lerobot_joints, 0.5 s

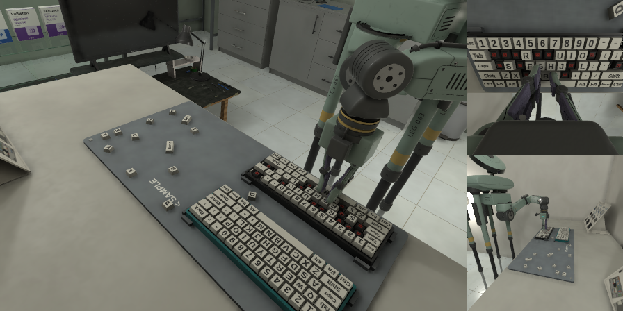R joints -96 106 76 132 -111 -89 -45, 528 154 55, 0 0 -100, 14 -99 0, 17. Torso joints 618. Camera 949 334 440, -51 -59 -62, -79 60 8
{"j1.pos": -96.4, "j2.pos": 105.8, "j3.pos": 76.3, "j4.pos": 132.0, "j5.pos": -110.6, "j6.pos": -89.3, "j7.pos": -45.2, "grip.pos": 14, "t1.pos": 618.3}

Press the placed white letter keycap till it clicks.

{"j1.pos": -96.4, "j2.pos": 106.0, "j3.pos": 75.6, "j4.pos": 131.7, "j5.pos": -111.3, "j6.pos": -89.7, "j7.pos": -45.1, "grip.pos": 0, "t1.pos": 618.3}
